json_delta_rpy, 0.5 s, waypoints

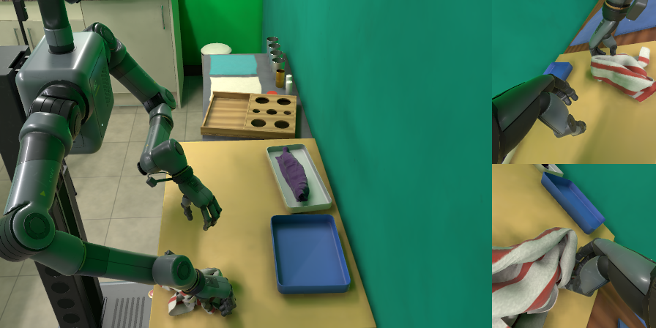R 415 -390 18, -1 -1 -100, 97 23 -1, 20, tips 17 29 124, 26 71 125, 6 61 124, -14 61 121. L 374 -157 112, -1 0 -100, -81 59 1, 46, tips 17 -15 124, 26 -78 124, 6 -78 124, -15 -78 121. Base. Camera 425 -1170 1077, 7 80 -60, 100 -8 1

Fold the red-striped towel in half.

{"right": {"position": {"x": -5.9, "y": -1.3, "z": -5.0}, "rotation": {"roll": -0.3, "pitch": 0.7, "yaw": -0.2}, "grip": 0.08, "thumb": {"thumb_x": -0.2, "thumb_y": 8.8, "thumb_z": 0.1}, "index": {"index_x": -0.1, "index_y": -1.6, "index_z": 0.0}, "middle": {"middle_x": 0.0, "middle_y": -9.4, "middle_z": 0.1}, "ring": {"ring_x": 0.4, "ring_y": -9.4, "ring_z": 0.1}}, "left": {"position": {"x": 1.2, "y": -0.6, "z": -0.9}, "rotation": {"roll": -0.1, "pitch": -0.1, "yaw": 0.1}, "thumb": {"thumb_x": 0.1, "thumb_y": -0.1, "thumb_z": 0.0}, "middle": {"middle_x": 0.0, "middle_y": -0.1, "middle_z": 0.0}, "ring": {"ring_x": 0.4, "ring_y": 0.1, "ring_z": -0.5}}}
